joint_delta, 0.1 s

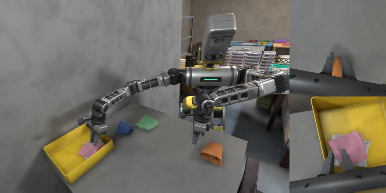R joints 67 67 -55 60 62 -79 15, 507 -621 103, 26 -29 -92, -44 -89 15, 20. L joints 105 -1 -106 80 106 -68 -18, 432 -104 112, 7 -14 -99, -99 10 -8, 20. Torso joints 331. Base. Camera 982 -187 637, -86 -23 -45, -22 97 -8

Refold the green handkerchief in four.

R494521511524514500521500 B500500500
